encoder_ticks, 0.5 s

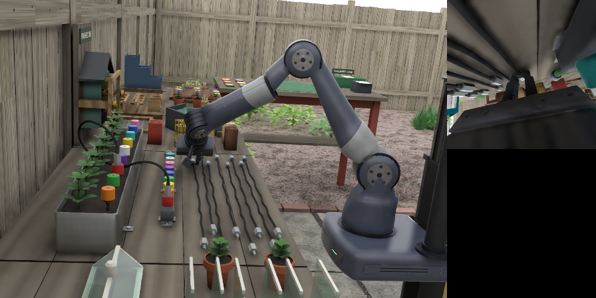R joints 12 44 78 -53 60 -73, 551 -265 16, 0 -71 -70, 100 0 0, 16. Torso joints 388. Base. Camera 626 1259 472, -11 -96 -26, -99 9 7
2188,2550,2931,1441,2732,1214,16,388,0,0,2048

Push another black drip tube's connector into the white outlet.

2179,2513,2920,1478,2761,1186,0,388,0,0,2048
